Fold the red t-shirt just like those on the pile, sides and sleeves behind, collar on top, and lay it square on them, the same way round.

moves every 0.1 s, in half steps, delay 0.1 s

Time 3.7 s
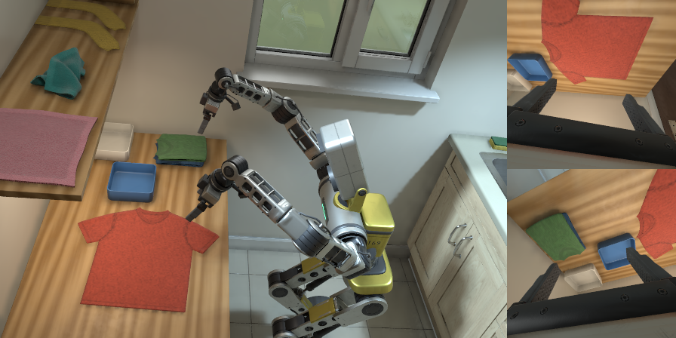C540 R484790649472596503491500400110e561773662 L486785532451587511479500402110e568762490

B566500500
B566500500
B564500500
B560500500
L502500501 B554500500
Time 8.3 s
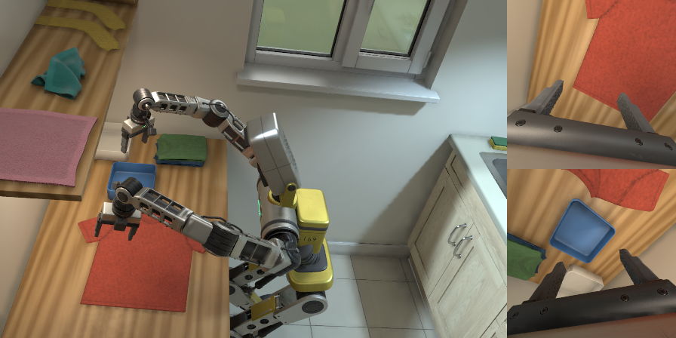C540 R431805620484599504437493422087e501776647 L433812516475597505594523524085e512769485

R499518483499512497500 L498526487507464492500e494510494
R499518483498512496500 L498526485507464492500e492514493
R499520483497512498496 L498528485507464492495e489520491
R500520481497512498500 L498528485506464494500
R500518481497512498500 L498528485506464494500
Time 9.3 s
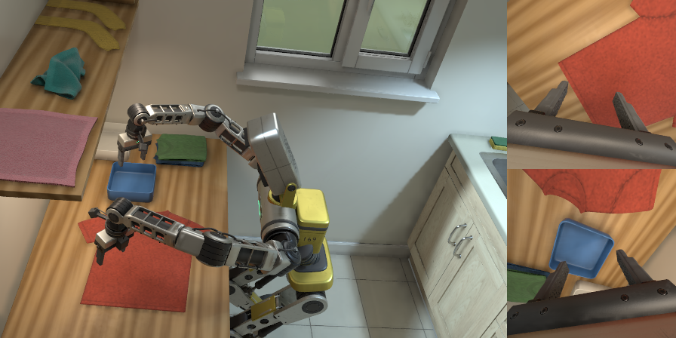C540 R430815611488599503422492438080e498779644 L432826509484599504562507578075e509775483

R499520483497512498496 L498528487504464493495e490526489
R499522483498512499500 L498526485503464495500
R498522485498512499500 L498526485503464495500
R500520484498512496500 L498526487503464495500
R500520484498512496497 L499528486503464495496
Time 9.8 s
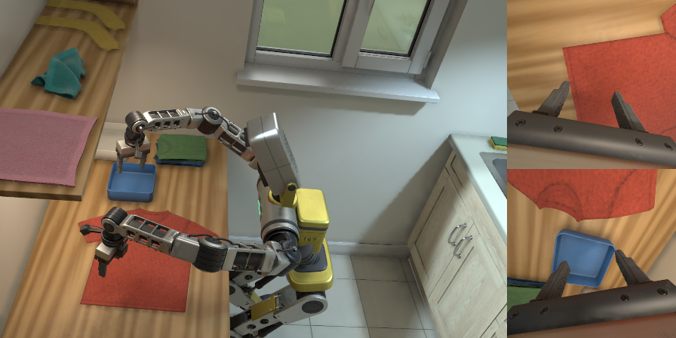C540 R430821607490599502415492447076e496781643 L431833505488599502533502594070e507780482

R500522484497512498500 L498526487503464495500
R499520486497512498500 L498524487503464495497e490522497
R498520485497512498500 L498524487501464494500e490524497
R498520485498512499496 L498524485501464494500e493518500
R499520486498512499500 L498524487500464496500
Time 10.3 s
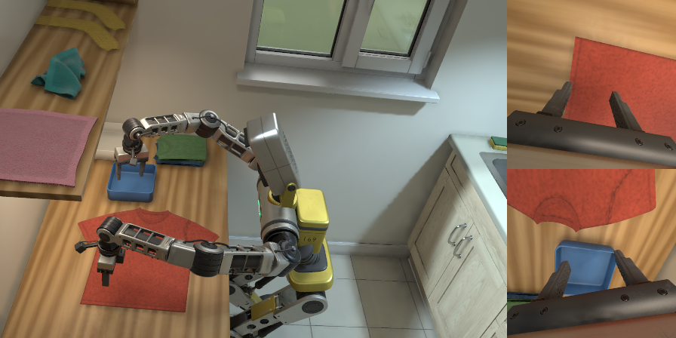C540 R430827602493600500409493459069e494784640 L431841501493600501496498600063e504785481

R499522486498512499500 L499524490500464496496
R499522486499512497500 L499522490501464494500
R501522487499512497496 L498520487501462494500e490522501
R500524488499512497500 L498520487500462496500
R498526487501510498500 L498522487499464495497
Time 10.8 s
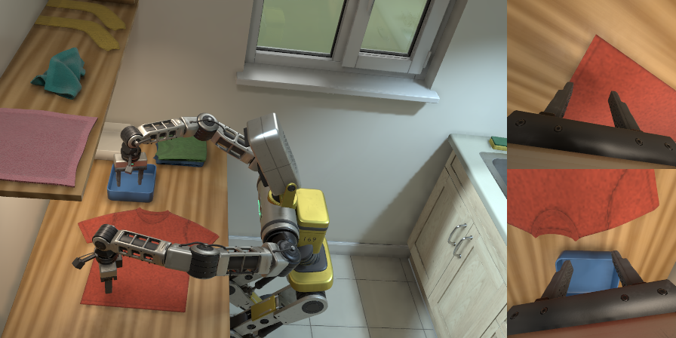C540 R430833599495600500405495469065e493786638 L430846498497600501462498593059e502789482

R498526487501510498500 L499520490499464495500
R500526488498510499496 L500518493499464497500
R500526488498512499500 L498516492500464500500
R500526488499512497500e496504488 L498516492500464500497
R500528488499510497500 L499516490500462500500
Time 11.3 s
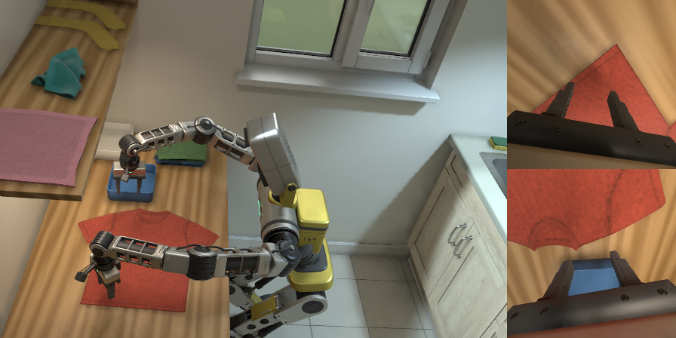C540 R430840596496600500402497479061e491789636 L430851496500600500434500575053e501791483

R500528488500510500496 L498516492500464500500
R499528490500510500500 L497514493500464500500
R499528490499510497500 L499512495500464500500
R501526491499510497500 L499510495500464500500
R501526491501510498497 L499510495500464500497e496514495
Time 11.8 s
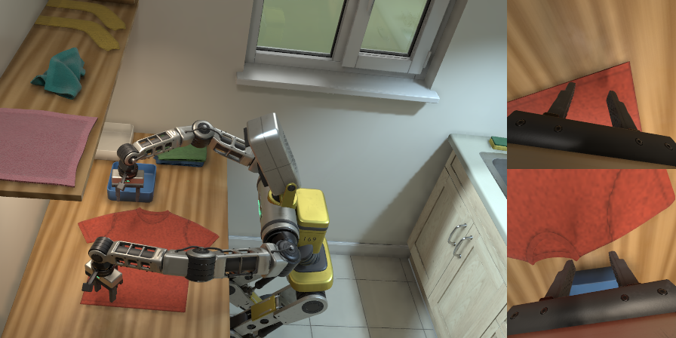C540 R430847593498600500401498488057e490792634 L430855494500600500413500548053e501793482

R499526490501508498500 L500508496500462500500
R499526490498508499500 L500508496500462500500
R501526491498508499500 L499506497500464500500
R500526493499508497496 L498504499498464499500
R499524490501508498500 L499504497500464500500
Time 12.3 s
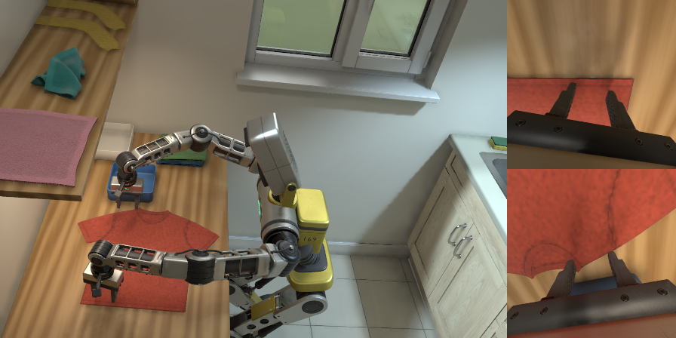C540 R430854590500600500400500496050e489795632 L429857493500600500401500516050e500794482

R501520491500508500500 L500502500500466500500
R500512496 L501500498500478500500
hold
hold
R500500500
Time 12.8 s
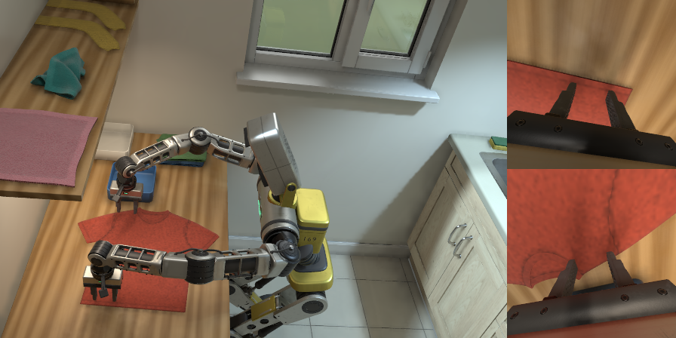C540 R430857589500600500400500500050e488797631 L430857492500600500400500499050e500794482

R500502500
R502506501 L499506502
R503512502 L501514503501502498500
R503516502 L502518504
R502516501 L503518502
R502516501 L503518502
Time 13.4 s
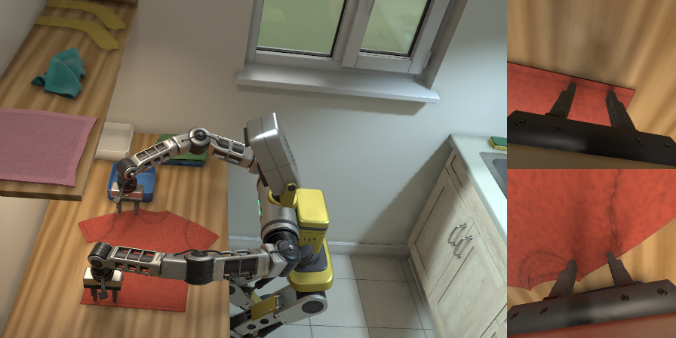C540 R430860590500600500400500499050e488797632 L430860493500600500400500501050e500795482

R503516502 L503516502
R502514504 L502512501
R501510503 L500508500
R500508500 L500508500
R498508499
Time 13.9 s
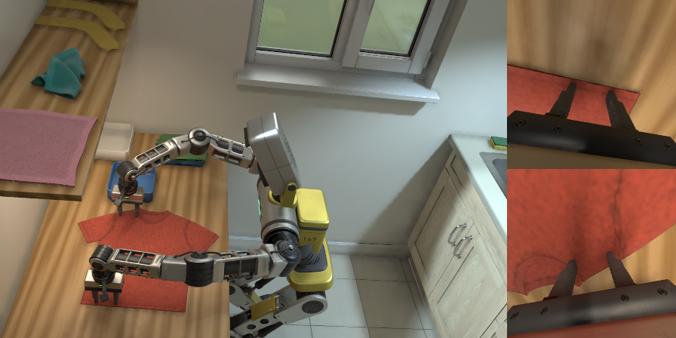C540 R431863590500600500400500499050e488799633 L430863493500600500400500500050e500797481

hold
L500508500
hold
hold
R500508500
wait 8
L500510500
hold
hold
R500508500501500498494 L500508500501500498494
hold
hold
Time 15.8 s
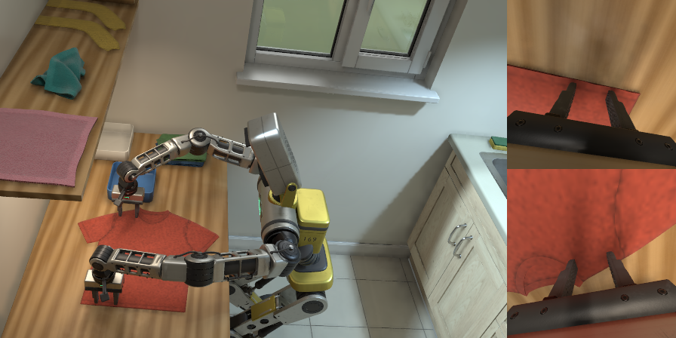C540 R431863590500600500400500500044e488799632 L430863493500600500400500500044e500797481

R498508499500500500500
R498508499500500500495 L500508500500500500495
hold
R500508500
hold
R500508500500500500495 L500510500499500497494
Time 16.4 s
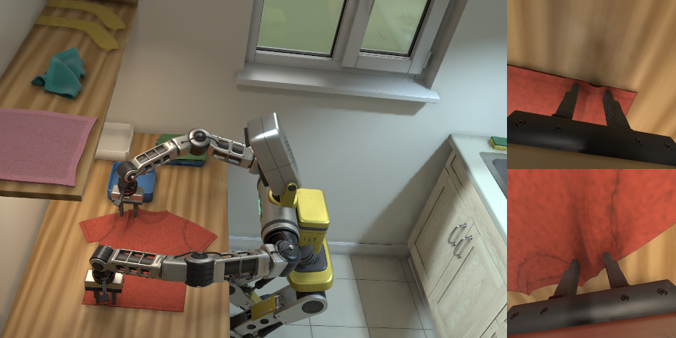C540 R431863590500600500400500500039e488799632 L430863493499600500400499500040e500797481

hold
hold
hold
R500508500501500498494 L502508501500500500495
hold
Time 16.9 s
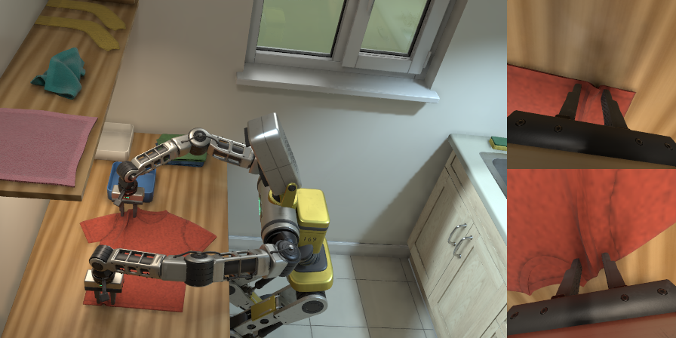C540 R431863590500600500400500500035e488799633 L430863493500600500400500500034e500797481

R497506501500500500500
L500510500
R500508500500500500495 L500510500501500498495
R500508500
hold
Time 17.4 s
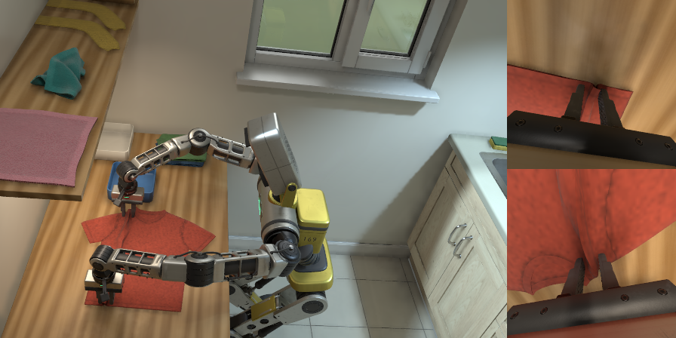C540 R431863590500600499400500500024e488799633 L430863493500600500400500500025e500797481

hold
R500508500500500500495 L500510500498500499494
hold
hold
L500510500501500498500
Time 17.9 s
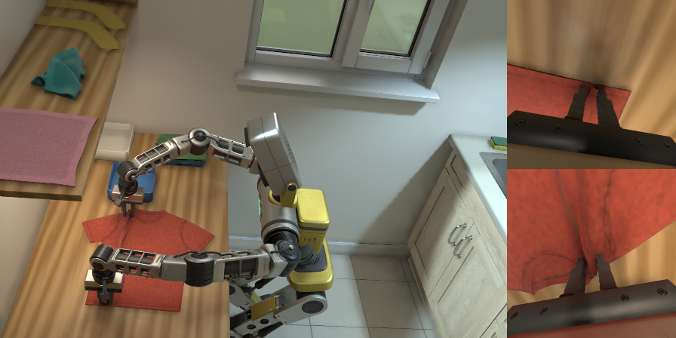C540 R431863590500600499400500500019e488799633 L430863493500600500400500500019e500797481

R499508502501500498493 L500510500501500498493
hold
hold
hold
R498510499502500501495 L501510498500500500495
hold
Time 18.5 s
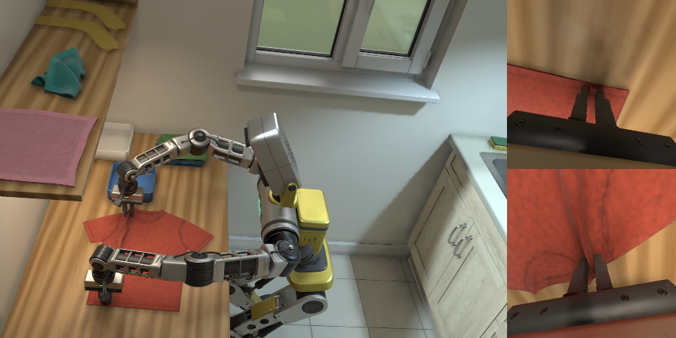C540 R431863590500600499400500500007e488799632 L430863493500600500400500500008e500797481

R500508500
L500510500499500497500
hold
hold
hold
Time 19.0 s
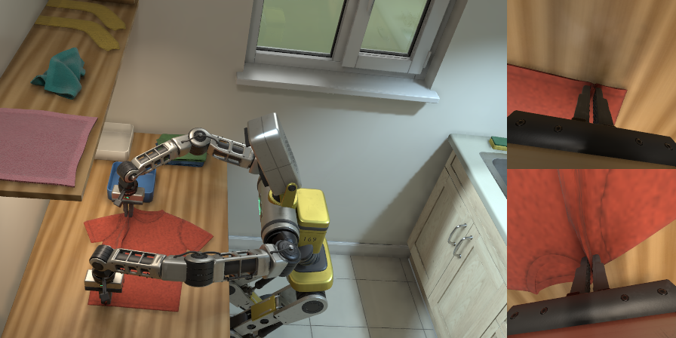C540 R431863590500600500400500500007e488799633 L430863493500600500400500500007e500797481

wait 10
R498510499
hold
hold
R500508500
hold
hold
hold
R498510499
hold
hold
hold
hold
hold
R500508500
hold
hold
R498510499
hold
hold
hold
